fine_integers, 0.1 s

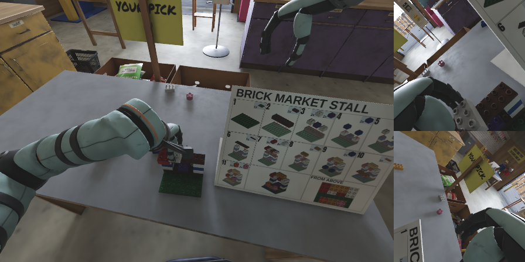R 520 -198 1122, 0 0 -100, 91 42 0, 52, tips 13 7 104, 18 71 105, 3 71 105. L 441 27 904, -9 -8 -99, -98 20 8, 42, tips 12 -11 105, 19 -65 105, 3 -66 105. Base. Camera 201 -7 1270, 64 -6 -77, -7 -100 2
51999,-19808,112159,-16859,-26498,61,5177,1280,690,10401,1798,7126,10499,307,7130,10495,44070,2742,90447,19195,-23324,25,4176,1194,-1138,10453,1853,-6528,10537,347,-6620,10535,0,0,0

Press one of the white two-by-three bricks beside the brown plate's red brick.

52002,-19819,112149,-16865,-26505,59,5186,1269,762,10390,1796,7139,10499,304,7145,10497,44295,2964,90510,18835,-22698,88,2697,1462,-3984,9829,1762,-4633,10130,353,-5606,10314,-21,6,1
